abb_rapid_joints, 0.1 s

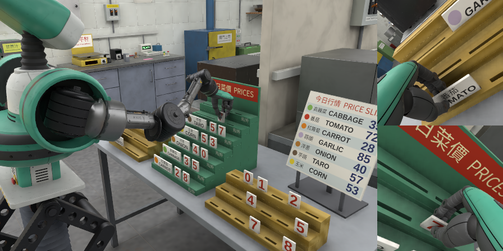R joints 71 -1 -42 51 13 -70 38, 719 -31 233, 12 1 -99, 99 -7 12, 4, tips 15 36 124, 24 54 126, 6 55 125, -10 43 56, -22 42 51. L joints -19 60 10 99 57 -29 4, 465 470 55, 21 0 -98, -98 2 -21, 7, tips 15 -36 125, 24 -57 126, 6 -59 125, -10 -40 66, -22 -39 60. Torso joints 285. Base. Camera -191 -930 662, 59 73 -35, 77 -64 -3
T_ROB_R: MoveAbsJ [70.8,-0.6,-41.5,50.6,13.4,-69.8,38.3], vmax, fine, tool0;
T_ROB_R: g_MoveTo 3.9;
T_ROB_R: Set_thumb [14.6,35.6,124.5];
T_ROB_R: Set_index [23.9,53.8,125.7];
T_ROB_R: Set_middle [6.2,55.2,125.4];
T_ROB_R: Set_ring [-10.2,43.4,55.6];
T_ROB_R: Set_little [-22.1,42.1,50.7];
T_ROB_L: MoveAbsJ [-19.4,60.0,9.6,98.6,56.8,-29.5,3.8], vmax, fine, tool0;
T_ROB_L: g_MoveTo 6.8;
T_ROB_L: Set_thumb [15.1,-35.8,124.6];
T_ROB_L: Set_index [24.0,-56.6,125.8];
T_ROB_L: Set_middle [6.1,-58.6,125.5];
T_ROB_L: Set_ring [-9.9,-39.8,66.2];
T_ROB_L: Set_little [-21.6,-38.7,59.8];
Set_torso [284.6];
Set_base [0.0,0.0,0.0];

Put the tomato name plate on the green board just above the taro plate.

T_ROB_R: MoveAbsJ [70.8,-0.6,-41.5,50.3,13.4,-69.6,38.3], vmax, fine, tool0;
T_ROB_R: g_MoveTo 7.5;
T_ROB_R: Set_thumb [14.6,33.6,124.5];
T_ROB_R: Set_index [23.7,55.6,125.7];
T_ROB_R: Set_middle [6.2,58.2,125.4];
T_ROB_R: Set_ring [-10.3,43.7,55.5];
T_ROB_R: Set_little [-21.7,42.1,50.6];
T_ROB_L: MoveAbsJ [-19.3,60.0,9.6,98.6,56.8,-29.5,3.8], vmax, fine, tool0;
T_ROB_L: g_MoveTo 0.4;
T_ROB_L: Set_thumb [15.1,-40.8,124.6];
T_ROB_L: Set_index [24.0,-51.4,125.1];
T_ROB_L: Set_middle [6.1,-53.6,125.5];
T_ROB_L: Set_ring [-9.9,-39.7,66.2];
T_ROB_L: Set_little [-21.3,-38.7,59.7];
Set_base [0.1,-0.1,0.0];
